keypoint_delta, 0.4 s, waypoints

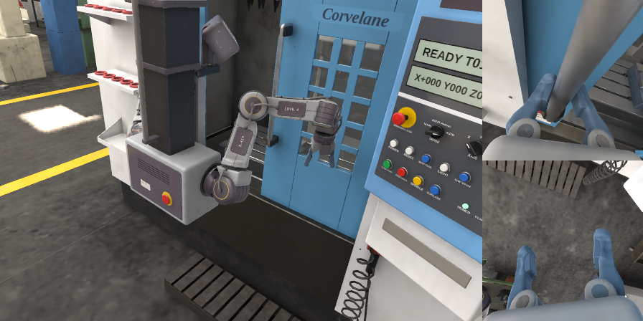R 302 536 989, 4 100 8, 100 -4 -6, 72. L -243 610 1765, 43 34 84, 89 1 -46, 15. Base. Camera 1039, 3 48 88, 100 -6 0

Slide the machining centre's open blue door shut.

R502499497500501500500501500 L591499429492502505518502492 B500500499
